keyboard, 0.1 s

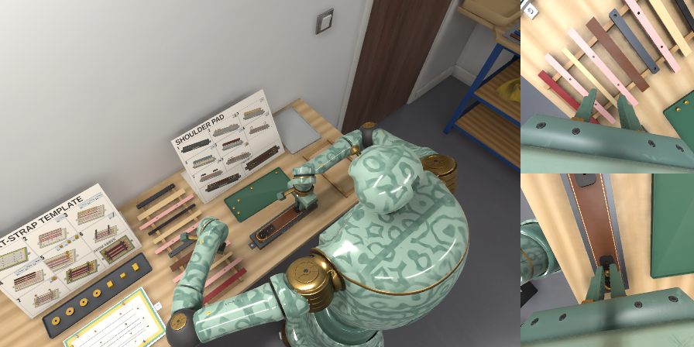R 121 1223 656, 0 100 0, -61 0 79, 11. L -201 1178 448, -17 98 5, 29 1 96, 38. Base. Camera 1277, -2 84 55, 100 3 0

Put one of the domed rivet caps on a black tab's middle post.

R> d1 f3 w2 x5
